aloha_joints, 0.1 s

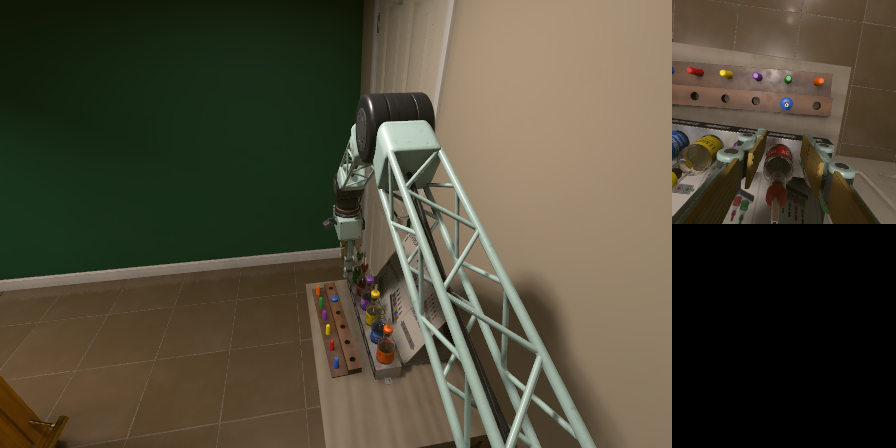R joints 0 62 71 0 48 91, 1001 -1 192, 0 -1 -100, 100 0 0, 50. Torso joints 314. Base. Camera 68 196 967, 84 -14 -52, -16 -99 0
[-0.001, 1.074, 1.233, -0.007, 0.834, 1.580, 0.28, 0.314, 0.000, 0.000, 0.000]

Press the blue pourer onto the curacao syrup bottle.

[-0.032, 1.108, 1.228, -0.002, 0.801, 1.607, 0.28, 0.314, 0.000, 0.000, 0.000]
